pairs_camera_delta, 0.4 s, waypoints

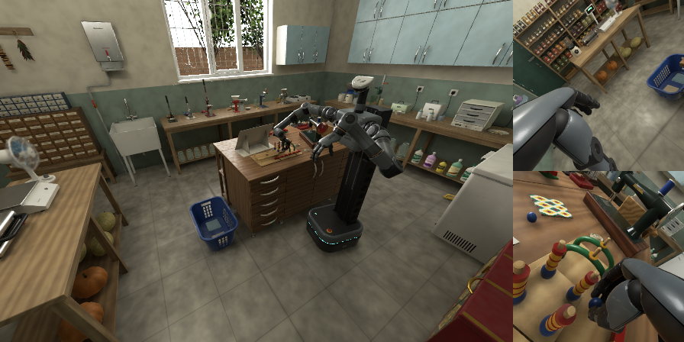R 293 -228 1920, 1 85 52, 81 -31 49, 12, tips 17 33 123, 25 62 125, 6 61 124, -13 41 58. L 362 -83 1032, 3 85 53, 96 -17 22, 96, tips 17 13 122, 29 -106 123, 6 -107 125, -18 -107 121. Base. Camera 895, -2 -85 -53

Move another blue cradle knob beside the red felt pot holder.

R: position x=+10 y=-84 z=-18 rotation rx=+0.4 ry=+0.4 rz=-0.6 grip=-12 thumb thumb_x=+5 thumb_y=+32 thumb_z=-15 index index_x=-2 index_y=-19 index_z=-8 middle middle_x=+0 middle_y=-16 middle_z=-7 ring ring_x=+0 ring_y=+0 ring_z=+0 | L: position x=+0 y=+0 z=+0 rotation rx=+0.0 ry=+0.0 rz=+0.1 | base forward=+0 left=+0 turn_left=+0.0
